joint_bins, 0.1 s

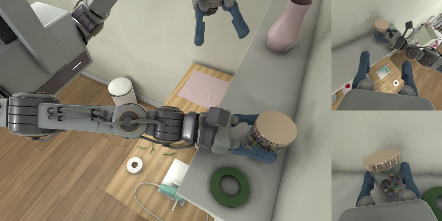R joints 109 -10 40 30 4 10 146, 706 10 1472, 94 33 0, 33 -94 0, 60. L joints 135 21 66 48 46 -48 102, 563 123 1569, 55 -62 -56, -75 -66 0, 72. Torso joints 826. Base. Camera 639 -200 1787, -32 46 -83, 87 50 -6

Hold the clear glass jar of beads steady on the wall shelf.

134 136 128 145 120 131 127 181 128 128 128 128 128 128 128 255 128 128 128 128
